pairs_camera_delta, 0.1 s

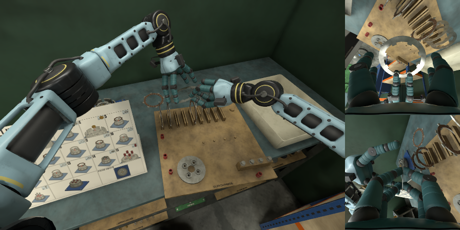R 81 -75 568, -76 -8 64, 37 76 53, 0, tips 19 -5 130, 19 6 130, -19 6 131, -19 -6 131. L 34 -93 589, 38 77 51, 54 -63 56, 112, tips 19 66 131, 19 -67 131, -19 -66 131, -19 66 131. Base. Head 10 50. Camera 644, 0 -65 -76

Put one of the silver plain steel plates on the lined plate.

R: position x=+0 y=+0 z=+0 thumb thumb_x=+0 thumb_y=+20 thumb_z=-12 index index_x=+0 index_y=-32 index_z=-23 middle middle_x=+0 middle_y=-33 middle_z=-25 ring ring_x=+0 ring_y=+34 ring_z=-25 | L: position x=+6 y=+13 z=+8 rotation rx=-0.3 ry=+0.1 rz=+0.2 grip=-1 thumb thumb_x=+0 thumb_y=+0 thumb_z=-1 index index_x=+0 index_y=+0 index_z=+0 middle middle_x=+0 middle_y=+0 middle_z=-1 | base forward=+0 left=+0 turn_left=+0.0
